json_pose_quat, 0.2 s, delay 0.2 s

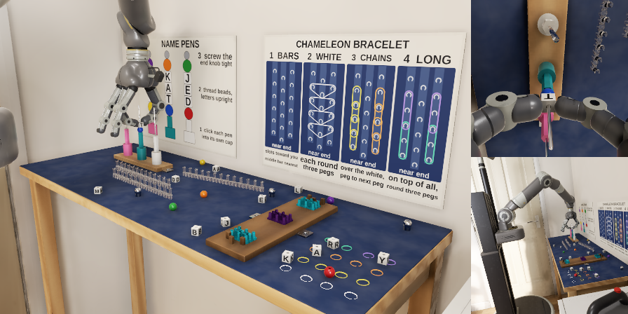R 638 198 112, -4 0 -100, -99 15 4, 11, tips 0 -19 158, 30 94 176, 0 15 161, -30 100 175. Base. Camera -156 -706 336, 78 57 -26, 59 -81 0
{"arm": {"position": [0.638, 0.198, 0.112], "rotation": [0.015, 0.652, -0.758, -0.014], "gripper": 0.011, "thumb": [0.000, -0.019, 0.158], "index": [0.030, 0.094, 0.176], "middle": [0.000, 0.015, 0.161], "ring": [-0.030, 0.100, 0.175]}, "base": [0.000, 0.000, 0.000]}

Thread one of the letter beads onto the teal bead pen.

{"arm": {"position": [0.636, 0.192, 0.125], "rotation": [0.010, 0.640, -0.768, -0.014], "gripper": 0.024, "thumb": [0.000, -0.026, 0.158], "index": [0.030, 0.107, 0.169], "middle": [0.000, 0.023, 0.160], "ring": [-0.030, 0.111, 0.168]}}
